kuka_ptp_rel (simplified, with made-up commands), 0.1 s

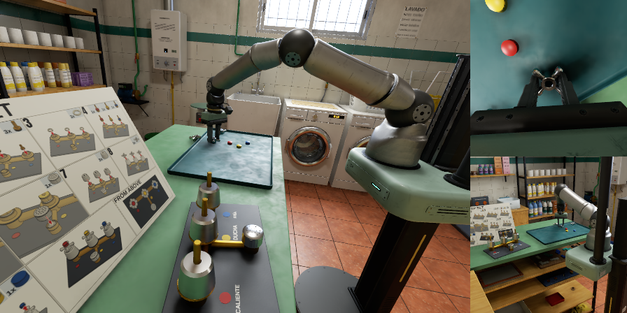R joints 2 65 -44 70 45 62 -6, 629 -272 893, 0 0 -100, 69 72 0, 31. Torso joints 574. Base. Camera 578 654 1210, -5 -92 -39, -100 2 8

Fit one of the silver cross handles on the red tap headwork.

PTP_REL {A1 -0.80, A2 -0.77, A3 -0.13, A4 0.95, A5 -0.21, A6 -0.11, A7 0.26}
GRIP(0.0)
